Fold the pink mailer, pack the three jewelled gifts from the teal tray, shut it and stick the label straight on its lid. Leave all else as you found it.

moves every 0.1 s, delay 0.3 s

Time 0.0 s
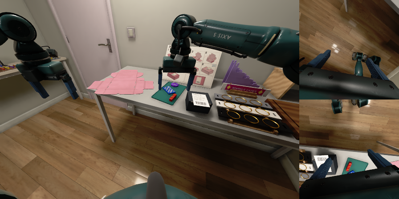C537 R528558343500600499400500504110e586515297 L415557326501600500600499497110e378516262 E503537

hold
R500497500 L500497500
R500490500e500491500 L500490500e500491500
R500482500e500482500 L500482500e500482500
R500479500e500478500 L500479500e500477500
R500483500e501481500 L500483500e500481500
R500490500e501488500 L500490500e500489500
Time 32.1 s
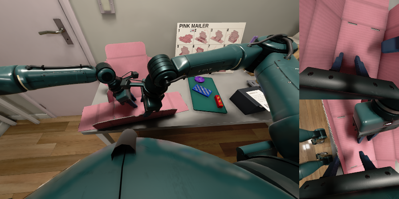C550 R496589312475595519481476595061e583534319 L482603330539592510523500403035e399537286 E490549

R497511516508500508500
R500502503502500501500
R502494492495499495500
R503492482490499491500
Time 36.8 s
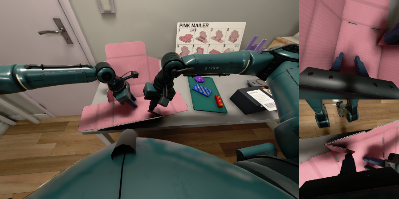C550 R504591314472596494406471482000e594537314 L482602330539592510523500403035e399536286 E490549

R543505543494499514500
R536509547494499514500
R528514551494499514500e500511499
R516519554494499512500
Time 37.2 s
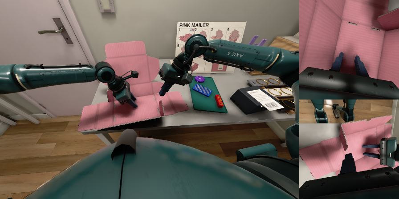C550 R517583327457589487413455480000e609539304 L482602330539592509523500403035e399536286 E490549

R506523555495500510500
R493524551495500509500
R483523543496499507500
R469518525498499504500
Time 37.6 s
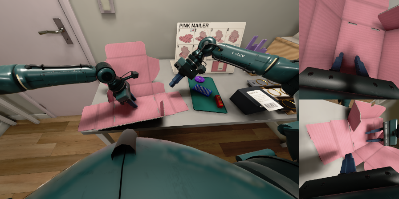C550 R529588348440577479424437484000e610545303 L482603330539592510523500403035e399536286 E490549

R462511506501500501500
R478503485506502497500
R501495471511504495500
R508492463515506494500e549484469
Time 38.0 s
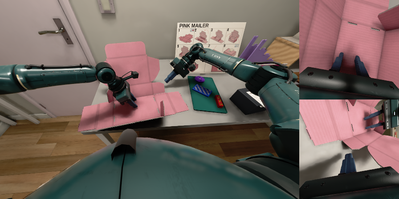C550 R523596364432569474432428488000e594552312 L482603330539592509523500403035e399536286 E490549

R499493461518507494500e540484471
R487496464519506494500e527485479
R479497469519506494500
R472500477515505494500
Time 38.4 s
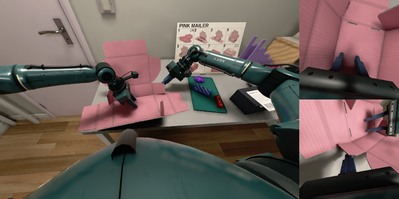C550 R519596354436575487427434482000e604550306 L482603330539592509523500403035e399536286 E490549

R469503484511504494500
R469508492507502492500
R471511499503502491500
R473514506500501491500
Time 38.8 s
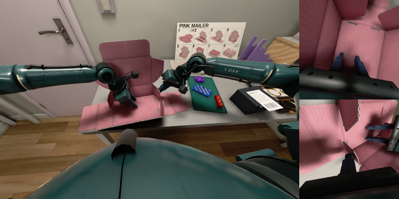C550 R512594342443581514419447473000e611545302 L482603330539592510523500403035e399536286 E490549

R475516511498501491500
R484506508497500492500
R495491499496499495500
R503474492494499497500
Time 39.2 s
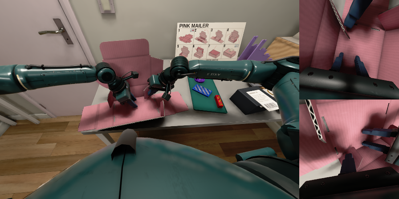C550 R500598340453586521413459472000e598545311 L482603330539592510523500403035e399536286 E490549

R506464488491499497500
R505463488491498497500
R504471490492498497500
R503483494
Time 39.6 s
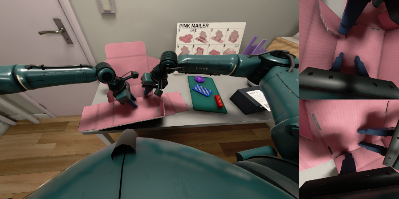C550 R497595340460590516410465474000e591542315 L482603330539592510523500403035e399536286 E490549

R501494499498500499500
hold
hold
R500501501
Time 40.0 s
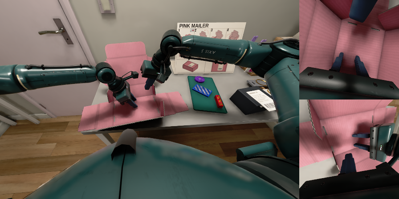C550 R498582335464593505409466476000e591536316 L482603330539592510523500403035e399536286 E490549

hold
hold
R500501501500500500540 L497500497499500501464
R499502500500500499540 L494485494
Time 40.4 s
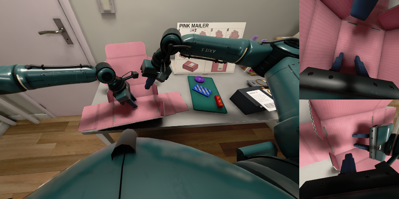C550 R499582335464593505409466476000e591536316 L482603330539592509523500403035e399536286 E490549

R497506493498500493540 L490463492500500502500e489477490
R494512484497500487540e475490510 L487447488500500503500e488467487
R492524477496500481540 L482453475499499506500
R492533475496499478540 L478468460498499510500
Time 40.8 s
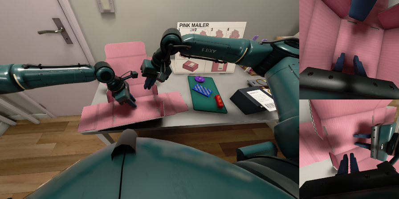C550 R498582335464593505409466476012e591536315 L481601328538592508523499403023e398535284 E490549

R494539481497499484537 L475484448498499514500
R497540491499500492500 L475494442497499516500e491477483
R500535497 L475500440497498517500e494478485
R500526500 L474502440497498517500e496481487
